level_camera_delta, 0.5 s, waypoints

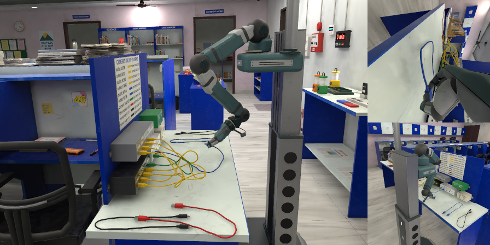R 115 499 1480, -67 67 31, -42 0 -91, 4, tips 17 33 107, 19 58 109, 6 45 63. Base. Camera 546, -1 24 97, 100 3 0

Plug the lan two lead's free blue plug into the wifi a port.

R495476401497471491496t501507496i502490495m500500501 B500500500
